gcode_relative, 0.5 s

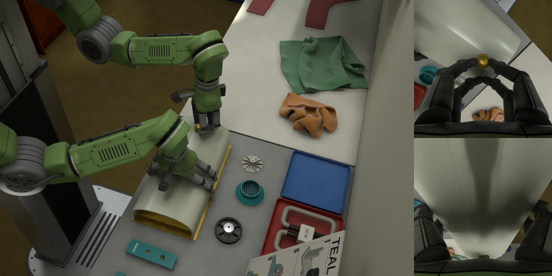R 364 30 825, 0 24 -97, -100 -1 0, 126, tips 18 -85 139, 18 84 139, -18 82 141, -18 -83 140. L 376 172 885, -1 0 -100, -57 82 1, 16, tips 18 15 146, 18 -17 147, -18 -6 143, -18 6 143. Base. Camera 612 -515 1704, -20 60 -77, 94 34 2

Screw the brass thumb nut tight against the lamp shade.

T2 G91 G1 X-0.2 Y-17.9 Z0.2 A-0.2 B-0.4 C-60.4 S2.0
T2 M100 (thumb) 0.2 1.1 0.9
T2 M100 (index) 0.0 -1.3 0.7
T2 M100 (middle) 0.0 -1.1 0.6
T2 M100 (ring) 0.0 1.2 0.4
